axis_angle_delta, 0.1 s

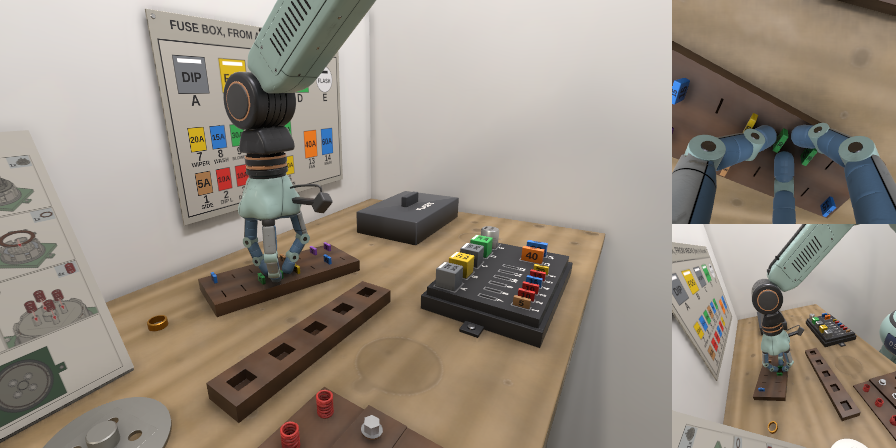R 572 -116 37, 0 0 -100, 50 86 0, 17, tips 0 -16 146, 14 8 147, -15 9 146. Base. Camera 241 308 282, 44 -84 -31, -89 -45 -4

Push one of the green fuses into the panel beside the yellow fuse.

position: 0.0 0.0 0.0; gripper: 1.0; thumb: 0.0 0.4 0.0; index: -0.4 -0.2 0.0; middle: 0.4 -0.2 0.0
